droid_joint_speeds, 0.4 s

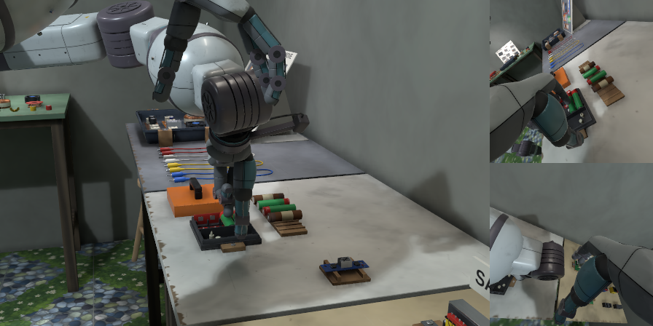R joints 122 56 -58 106 -111 93 -137, 775 -292 293, 0 0 -100, 100 0 0, 119, tips 21 -14 152, 30 130 154, 6 130 155. L joints 132 -4 -107 61 97 -115 168, 786 -108 45, 0 0 -100, 27 -96 -1, 49, tips 22 -10 153, 22 -105 154, 8 -54 92. Torso joints 292. Camera 835 -1022 395, -3 96 -27, 100 3 -1

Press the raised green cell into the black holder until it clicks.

[0.00, -0.01, 0.00, 0.00, 0.00, 0.00, 0.00, 0.00, 0.000, 0.000, 0.000, 0.000, 0.000, 0.000, 0.000, 0.000, 0.000, -0.01, 0.00, 0.00, 0.00, -0.01, 0.01, 0.00, 0.58, 0.000, 0.000, 0.000, 0.000, 0.000, 0.000, 0.000, 0.000, 0.000, -0.001]
